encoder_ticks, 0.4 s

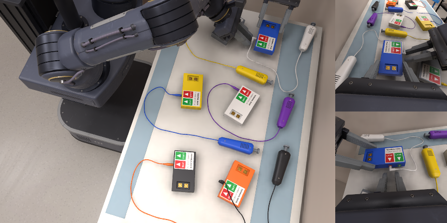R joints -23 63 29 98 68 -67 118, 536 96 819, 78 -4 -63, -5 -100 1, 20. L joints 9 53 -4 63 34 75 64, 595 145 843, -3 -78 -62, -100 4 0, 59. Torso joints 410. Base. Camera 437 -513 1626, -9 34 -94, 96 27 1
1792,2763,2380,3158,2822,1288,3394,20,2148,2655,2007,2769,2439,2903,2776,59,410,0,0,2048

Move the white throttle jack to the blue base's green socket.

1798,2770,2375,3140,2818,1301,3381,20,2152,2666,2008,2770,2440,2896,2767,50,410,0,0,2048
